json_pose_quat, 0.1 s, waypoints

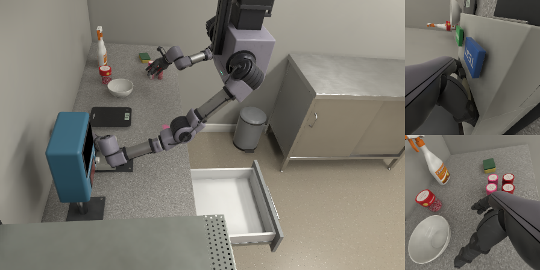R 354 -437 293, 71 20 -68, -7 -94 -34, 96, tips 15 -12 123, 26 105 124, 5 106 125, -16 106 122, -40 102 103. L 695 114 216, 70 -10 -71, 15 99 0, 81, tips 15 1 124, 25 -95 125, 5 -95 125, -11 -41 62, -27 -38 56. Base. Camera 519 1184 1281, -25 -70 -67, -97 22 13
{"right": {"position": [0.354, -0.437, 0.293], "rotation": [0.147, -0.912, 0.097, -0.371], "gripper": 0.096, "thumb": [0.015, -0.012, 0.123], "index": [0.026, 0.105, 0.124], "middle": [0.005, 0.106, 0.125], "ring": [-0.016, 0.106, 0.122], "little": [-0.040, 0.102, 0.103]}, "left": {"position": [0.695, 0.114, 0.216], "rotation": [0.382, 0.068, 0.921, -0.029], "gripper": 0.081, "thumb": [0.015, 0.001, 0.124], "index": [0.025, -0.095, 0.125], "middle": [0.005, -0.095, 0.125], "ring": [-0.011, -0.041, 0.062], "little": [-0.027, -0.038, 0.056]}, "base": [0.000, 0.000, 0.000]}

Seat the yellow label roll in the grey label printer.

{"left": {"position": [0.695, 0.114, 0.254], "rotation": [0.382, 0.064, 0.922, -0.027], "gripper": 0.082, "thumb": [0.015, 0.002, 0.124], "ring": [-0.011, -0.040, 0.065], "little": [-0.027, -0.037, 0.059]}, "base": [0.000, 0.001, 0.000]}
